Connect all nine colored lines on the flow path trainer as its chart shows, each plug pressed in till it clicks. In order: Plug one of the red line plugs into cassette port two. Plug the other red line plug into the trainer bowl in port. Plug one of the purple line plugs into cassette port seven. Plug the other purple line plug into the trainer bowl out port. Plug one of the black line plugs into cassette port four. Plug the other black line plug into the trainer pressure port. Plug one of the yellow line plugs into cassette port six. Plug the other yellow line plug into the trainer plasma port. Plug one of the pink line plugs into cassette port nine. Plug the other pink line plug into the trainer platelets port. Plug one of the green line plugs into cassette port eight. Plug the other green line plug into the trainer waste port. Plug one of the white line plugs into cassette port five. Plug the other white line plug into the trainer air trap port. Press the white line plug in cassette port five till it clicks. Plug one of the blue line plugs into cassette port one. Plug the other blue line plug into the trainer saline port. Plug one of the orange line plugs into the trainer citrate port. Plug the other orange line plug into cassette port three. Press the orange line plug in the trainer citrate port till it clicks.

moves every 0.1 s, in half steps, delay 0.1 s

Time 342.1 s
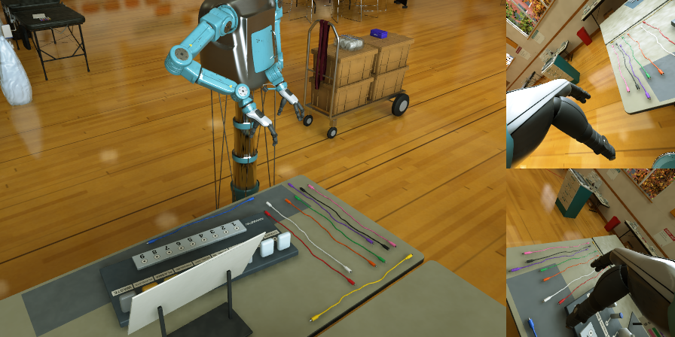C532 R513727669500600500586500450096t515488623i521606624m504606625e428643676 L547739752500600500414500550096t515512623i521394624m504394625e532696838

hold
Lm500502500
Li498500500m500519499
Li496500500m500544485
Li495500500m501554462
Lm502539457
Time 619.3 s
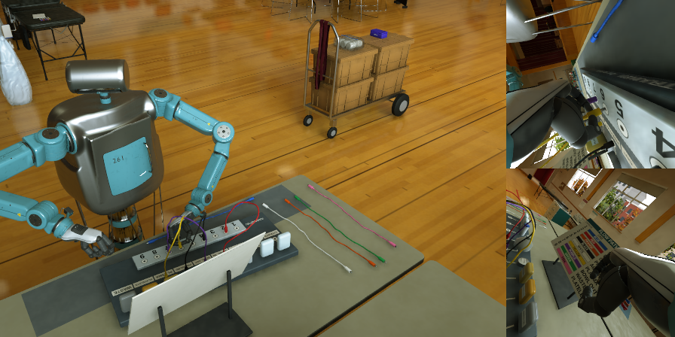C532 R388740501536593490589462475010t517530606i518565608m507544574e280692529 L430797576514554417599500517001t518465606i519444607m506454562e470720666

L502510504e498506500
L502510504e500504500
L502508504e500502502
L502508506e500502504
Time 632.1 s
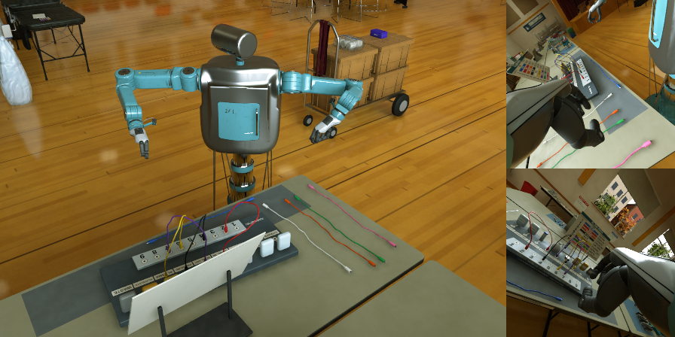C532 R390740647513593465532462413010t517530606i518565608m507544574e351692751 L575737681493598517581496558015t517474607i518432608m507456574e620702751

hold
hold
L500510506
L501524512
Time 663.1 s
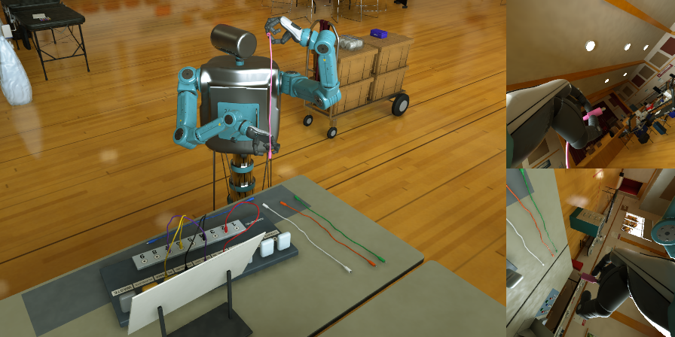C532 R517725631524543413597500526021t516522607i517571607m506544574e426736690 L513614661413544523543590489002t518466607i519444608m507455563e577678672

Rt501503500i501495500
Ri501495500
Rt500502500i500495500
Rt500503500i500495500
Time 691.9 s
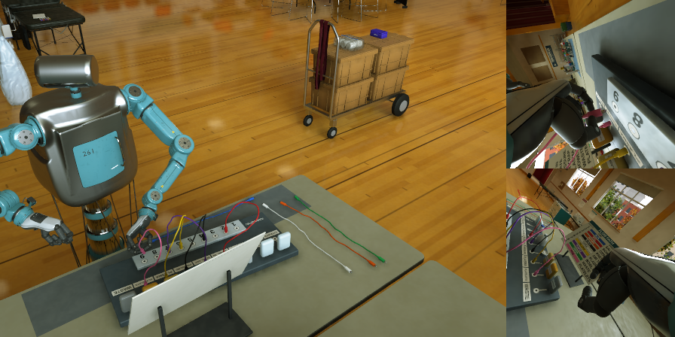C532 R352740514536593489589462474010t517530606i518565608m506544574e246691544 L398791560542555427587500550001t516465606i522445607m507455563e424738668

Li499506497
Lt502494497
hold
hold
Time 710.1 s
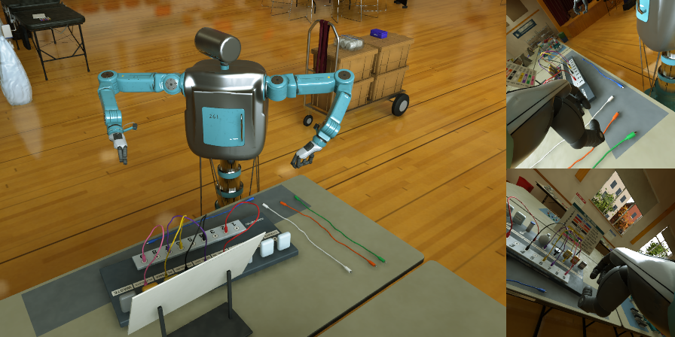C532 R371740635512593464530462412010t517530606i518565608m506544574e334691740 L556764669494598517587497550015t517474606i518432608m506457574e605686730

L503608522
L503608510
L500606504
L500594500
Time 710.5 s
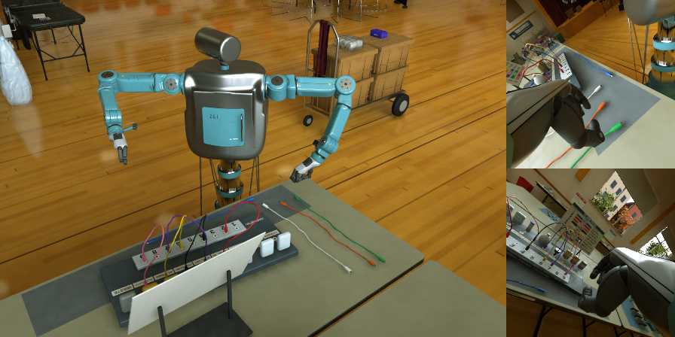C532 R371740635512593465530462412010t517530606i518565608m506544574e334691740 L557787673494598517588497548015t517474606i518432608m506457574e605690722

L500576500
L500552500
L500532500
L500514500
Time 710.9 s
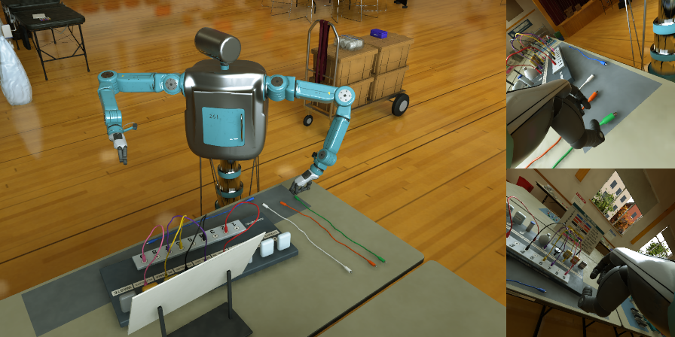C532 R371740635512593465530462412010t517530606i518565608m506544574e334691740 L557802673494598517588497548015t517474606i518432608m506457574e604698712

hold
L500500500
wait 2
L496510504498500504500
L493520511496500506500
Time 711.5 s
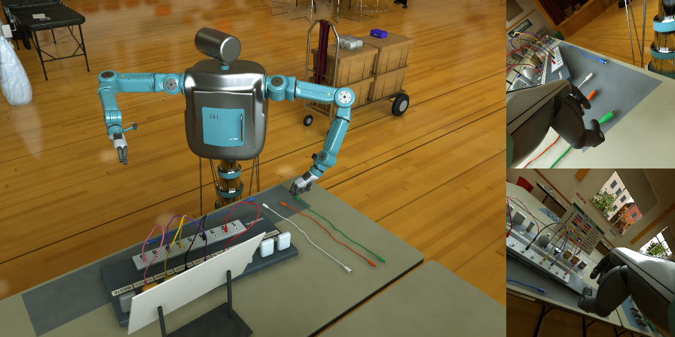C532 R371740635512593464530462412010t517530606i518565608m506544574e334691740 L557803673495598517588497548015t517474606i518432608m506457574e603698711

L493528513495498508500
L495530510495498508500
L495532508496498506500
L496530504
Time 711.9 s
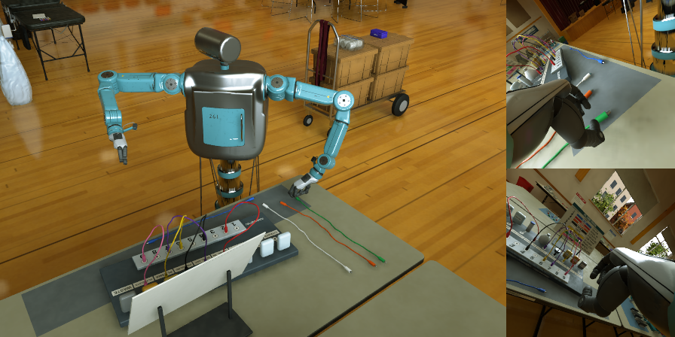C532 R371740635512593464530462412010t517530606i518565608m506544574e334691740 L555808675489598514587503549015t517474606i518432608m506457574e602701709

L498528502498500502500
L500522502
L500514502
hold
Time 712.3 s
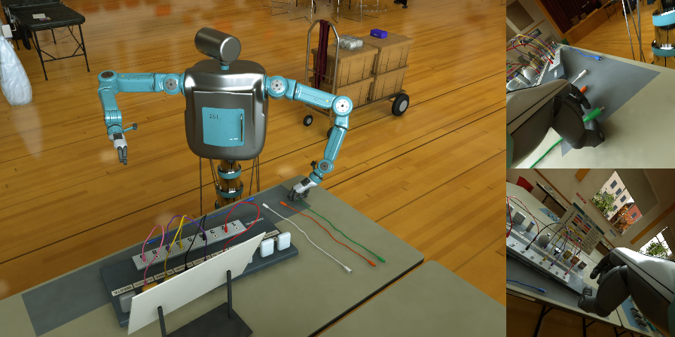C532 R371740635512593465530462412010t517530606i518565608m506544574e334691740 L554814676487598513587505549015t517474606i518432608m506457574e601707708

L500504498
hold
Lt500497501i500504500
Lt500496501i500505500
Li500505500
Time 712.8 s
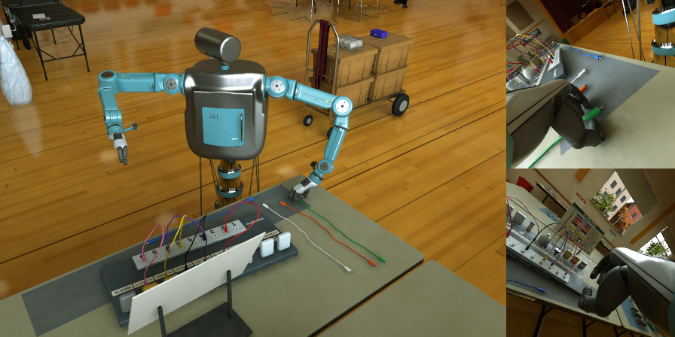C532 R371740635512593464530462412010t517530606i518565608m506544574e334691740 L555814676487598513587505549015t518474605i518432608m506457574e601707709

Lt500497501i501505500
Li501505500
Lt500498501i501505500
Lt499497501i500505500
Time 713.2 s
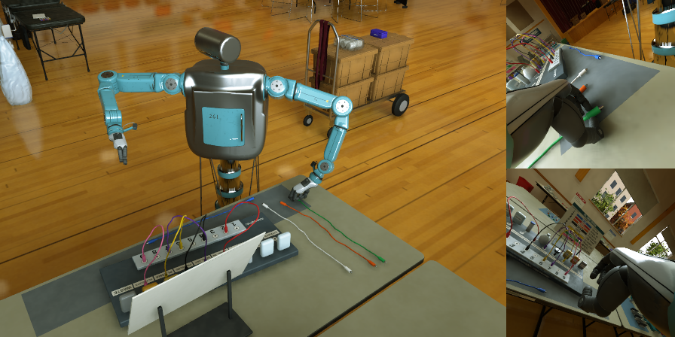C532 R371740635512593464530462412010t517530606i518565608m506544574e334691740 L555814676487598513587505549007t518470606i518439608m506457574e601707709

Lt499497501i500505500
Lt499499501i500501500
Lt500499499i501502498
Lt500497499i501504497m500500497
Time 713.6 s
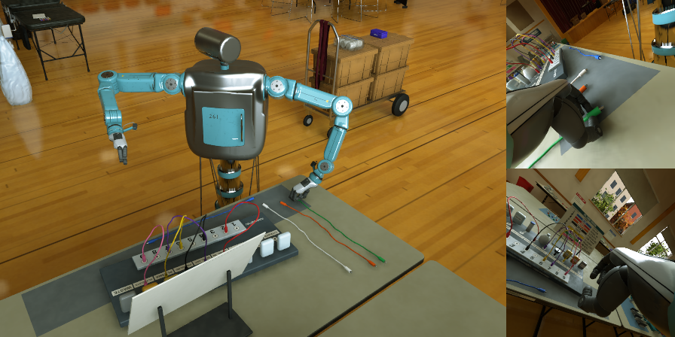C532 R371740635512593464530462412010t517530606i518565608m506544574e334691740 L555814676487598513587505549003t518468606i518443609m506457574e601707709

Lt500496498i501506496
L500502500502500500500i501505497m500500497
L500502500508500503500t500496499i501507497m500500497e498510500
L500502498517500509500m500500497
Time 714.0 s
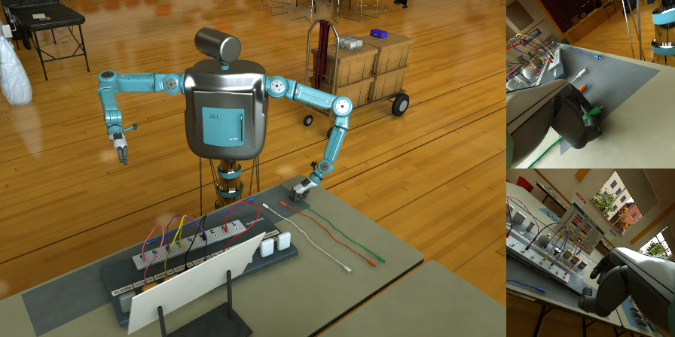C532 R371740635512593464530462412010t517530606i518565608m506544574e334691740 L555814676487598513587505549001t518466605i519443608m507457571e601707708

L500502498525500514500m500500497
L500504498531502518500e485538481
L500504500535502520500m500500497
L500504500537502519500e477550482
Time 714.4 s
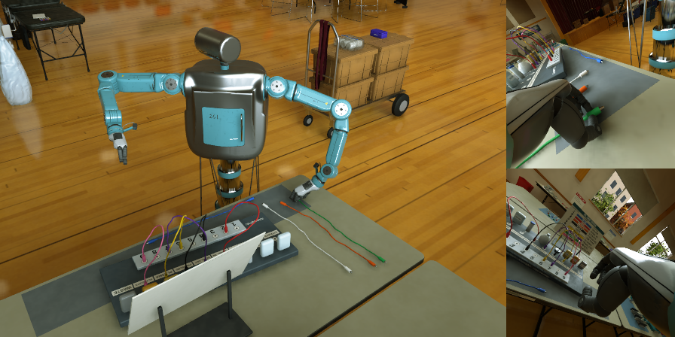C532 R371740635512593464530462412010t517530606i518565608m506544574e334691740 L554814676480595525587505549001t518466606i518443608m507457567e600711706

L500506500537504519500m500500497
L500506502537502519500e467562482
L498506500535502520500
L498506502533502518500m500499499e459562483
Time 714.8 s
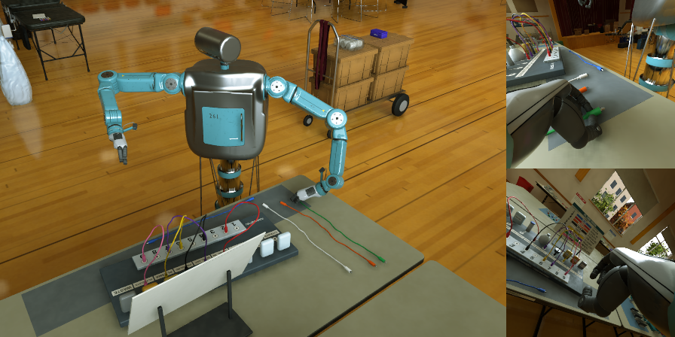C532 R371740635512593464530462412010t517530606i518565608m506544574e334691740 L554814677467581549587505549001t519466606i518443608m507457564e594722702

L498504502521502511500
hold
hold
hold
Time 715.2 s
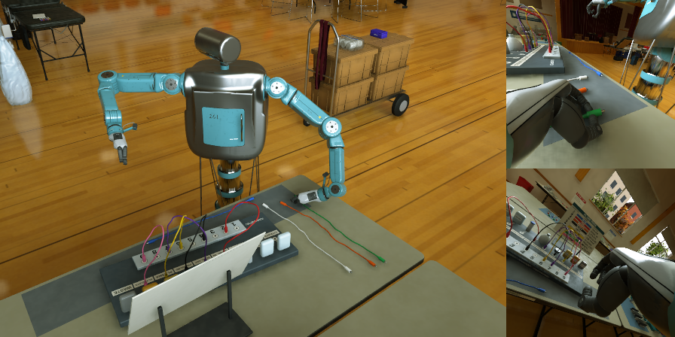C532 R371740635512593465530462412010t517530606i518565608m506544574e334691740 L554814677460567562586506550001t519466606i518443608m507456563e589730700

Lt499495498i502508496
Lt500490495i503512493m500500501e497512510
Lt500488494i503514492e495518518
Lt500487493i503515491m500499500e493520520
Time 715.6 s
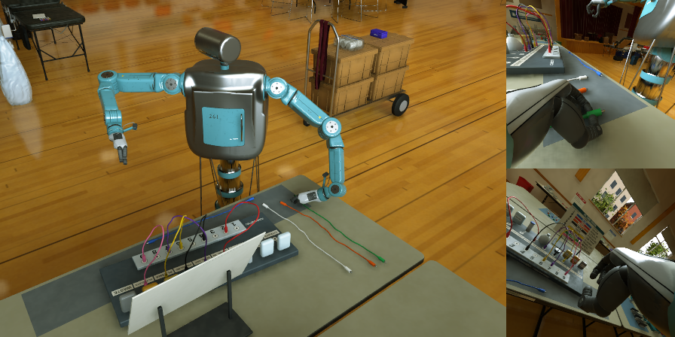C532 R371740635512593464530462412010t517530606i518565608m506544574e334691740 L554814677460567562587506550001t519466606i518444608m507456563e589731701

Le493522519
Le491522519
Le489524519
Le487524519
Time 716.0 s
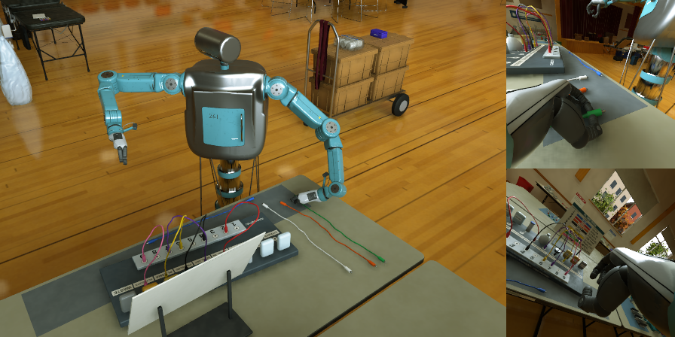C532 R371740635512593464530462412010t517530606i518565608m506544574e334691740 L554814677460567562587506550002t519466606i519444608m507455563e588735705

Le487526519
Le485526517
Le481528515
Le479528515
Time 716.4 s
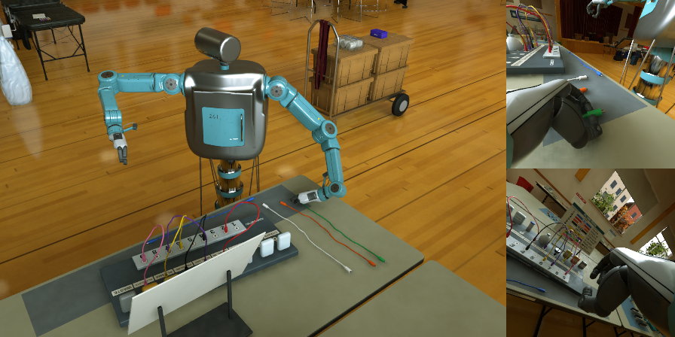C532 R371740635512593465530462412010t517530606i518565608m506544574e334691740 L554814677460567562587506550002t519466606i519444608m507455563e585740709

Le477528514
Le475528512
L500502500
L500498500
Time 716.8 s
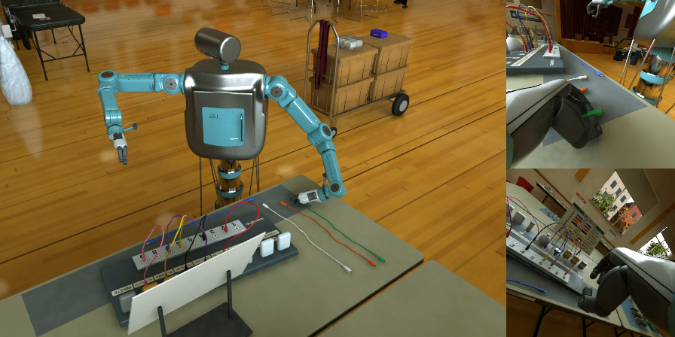C532 R371740635512593464530462412010t517530606i518565608m506544574e334691740 L554814677460567562586506550002t519466606i519444608m507455563e581745713

L500490500
L500480500t500487494i502514492m500500499
L500458500t500492496i501510494
L500436500t500495497i501508496
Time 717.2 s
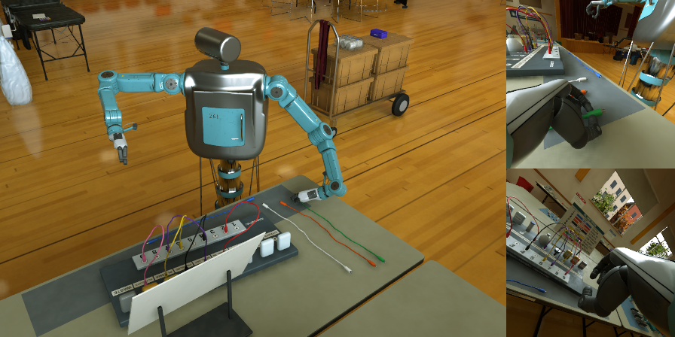C532 R371740635512593464530462412010t517530606i518565608m506544574e334691740 L554811678460567563587505550002t518466606i519444608m507455563e581745714

L498414500t500494497
L496398502t500492496i502510495
L496388506496500504500t501491495i502511493
L495386510491500509500t501489494i502512492e535452544
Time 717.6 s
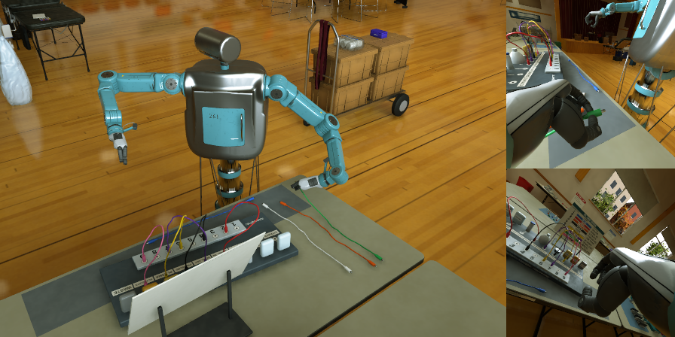C532 R371740635512593464530462412010t517530606i518565608m506544574e334691740 L553795678461568562587505549002t518466606i519444609m507455562e589737721

L493384513485498513500t501488493i503513491
L493384515481498517500t501486493i502515491
L493384515479498521500
L493386515477498522500
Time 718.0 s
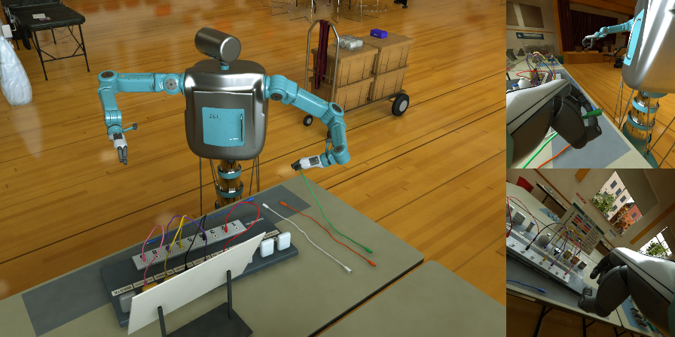C532 R371740635512593464530462412010t517530606i518565608m506544574e334691740 L552768680454571553585519548002t518466606i519444608m507455562e595727732

L491386519475498522500i502514491
L487386521475498522500
L484390527475498522500
L480392531475498522500e482514535
